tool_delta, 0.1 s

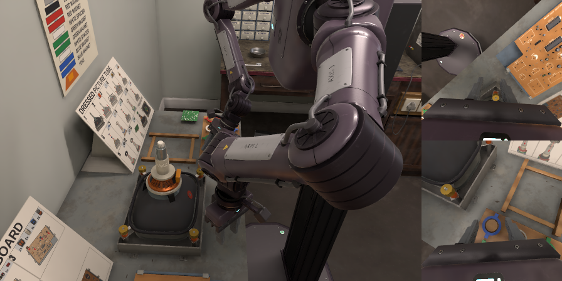R 11 774 917, -48 84 -25, -46 -1 89, 60. L 55 675 494, 0 100 1, -74 1 -67, 38. Base. Camera 834, 1 61 79, 100 -2 0

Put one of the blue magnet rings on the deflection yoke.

R498499502 L500500500 B500500500
